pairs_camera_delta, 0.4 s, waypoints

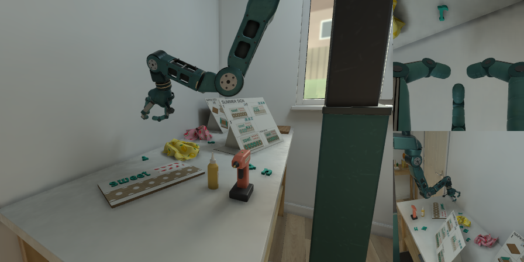R -206 -58 795, -56 69 46, -83 -42 -38, 27, tips 0 -21 136, 19 11 136, -19 11 136. Base. Camera 287, -3 -98 -19

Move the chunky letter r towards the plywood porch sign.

position x=+1 y=-1 z=-1 rotation rx=+0.1 ry=+0.0 rz=+0.1 grip=-1 thumb thumb_x=+0 thumb_y=-1 thumb_z=-1 index index_x=+0 index_y=+0 index_z=+0 middle middle_x=+0 middle_y=+0 middle_z=+0 | base forward=+46 left=+0 turn_left=-0.9
